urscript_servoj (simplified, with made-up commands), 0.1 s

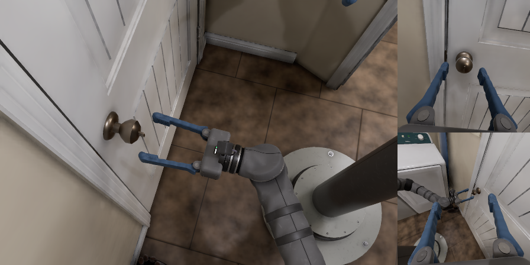R joints 68 47 -26 140 -125 96 -16, 422 -84 1250, 51 70 -50, 86 -45 25, 124. L joints 36 35 -67 105 -27 -67 -72, 661 127 936, 100 -8 0, -8 -100 -4, 79. Camera 525 363 1663, 5 -34 -94, -98 -19 1
right: servoj([1.1805, 0.8245, -0.4478, 2.4395, -2.1751, 1.6837, -0.2751])
right: rq_move(0)
left: servoj([0.6212, 0.6090, -1.1707, 1.8340, -0.4652, -1.1685, -1.2622])
left: rq_move(93)

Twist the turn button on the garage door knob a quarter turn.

left: servoj([0.5400, 0.6581, -1.1671, 1.9661, -0.4784, -1.2450, -1.2648])
left: rq_move(36)
